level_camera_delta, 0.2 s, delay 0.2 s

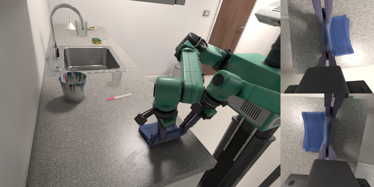R 129 432 419, 14 96 25, 42 17 -89, 8. L 224 432 461, -30 95 7, -42 -20 89, 7. Camera 507, 7 54 84, 99 -12 0

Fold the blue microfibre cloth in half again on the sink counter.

R511530475498501499497 L511531476498500498499
